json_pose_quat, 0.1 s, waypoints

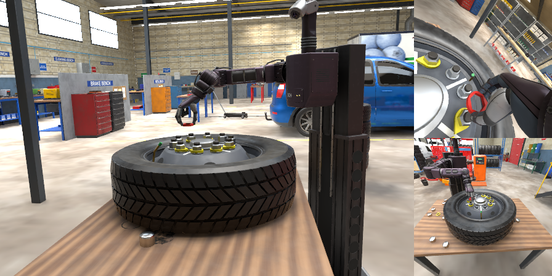R 574 -104 293, 0 0 -100, 98 -18 0, 36, tips 12 14 105, 20 63 105, 5 62 105, -8 36 48, -18 34 44. Base. Camera 984 1213 463, -35 -92 -17, -93 36 -3
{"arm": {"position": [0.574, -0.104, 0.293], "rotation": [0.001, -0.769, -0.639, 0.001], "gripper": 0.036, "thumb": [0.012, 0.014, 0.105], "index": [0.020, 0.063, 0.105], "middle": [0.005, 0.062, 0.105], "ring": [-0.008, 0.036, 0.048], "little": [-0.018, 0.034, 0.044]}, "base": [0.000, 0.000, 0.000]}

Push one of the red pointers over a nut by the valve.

{"arm": {"position": [0.603, -0.077, 0.290], "rotation": [-0.001, -0.833, -0.553, -0.002], "gripper": 0.022, "thumb": [0.013, 0.023, 0.104], "index": [0.019, 0.058, 0.105], "middle": [0.005, 0.059, 0.105], "ring": [-0.009, 0.034, 0.050], "little": [-0.018, 0.034, 0.043]}}
